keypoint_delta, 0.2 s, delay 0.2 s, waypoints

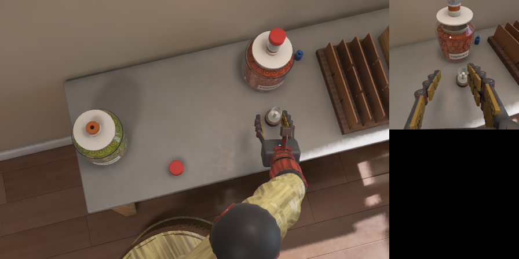R 219 1333 353, -1 66 75, 100 1 1, 60. Camera 1486, 0 97 24, 100 0 0

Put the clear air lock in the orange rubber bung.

R520546518512501505512499495
